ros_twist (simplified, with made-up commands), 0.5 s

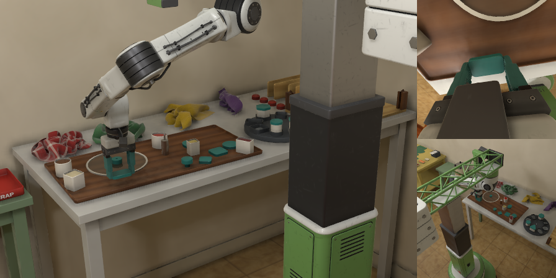R 513 324 52, 0 0 -100, -1 -100 0, 63. Base. Camera -1069 922 810, 80 -47 -37, -51 -86 -3

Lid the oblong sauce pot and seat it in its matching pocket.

twist: {linear: {x: 0.001, y: -0.241, z: 0.027}, angular: {x: 0.00, y: 0.00, z: -0.57}}
gripper: {position: 0.053}
cmd_vel: {linear: {x: 0.000, y: 0.000}, angular: {z: 0.000}}
